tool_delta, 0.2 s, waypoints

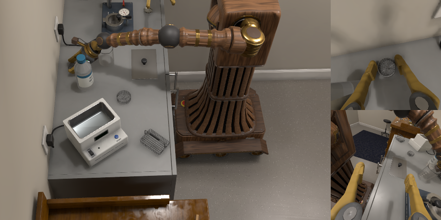R 32 1441 1524, 18 44 -88, -98 3 -19, 100. L -355 1585 1274, -72 69 -10, -13 1 99, 44. Camera 1615, 3 83 55, 100 -4 0

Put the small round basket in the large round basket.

R500500500500500500500 L511500490500500499498
